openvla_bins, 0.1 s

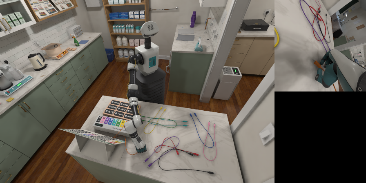R 19 455 1012, -10 88 47, 79 35 -49, 5, tips 17 32 106, 18 62 107, 6 43 74, -10 40 66, -22 39 60. Base. Camera 1898, -9 -73 -68

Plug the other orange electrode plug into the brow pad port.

128 128 128 128 128 128 11 128 129 128 128 127 129 128 128 128 128 128 128 128 128 128 128 128 128
